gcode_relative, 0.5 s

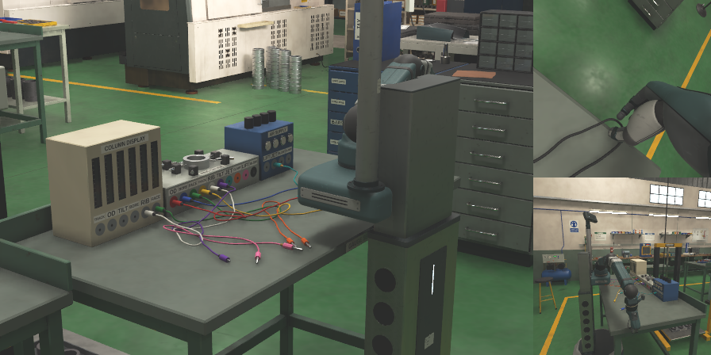R 230 -629 7, -2 51 -86, 7 -86 -51, 9, tips 15 30 125, 15 63 125, 7 44 74. Base. Camera -1111 1775 767, 62 -73 -28, -76 -65 0

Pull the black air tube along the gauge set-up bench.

G91 G1 X0.0 Y0.6 Z-0.2 A0.0 B0.0 C-0.5 S8.7
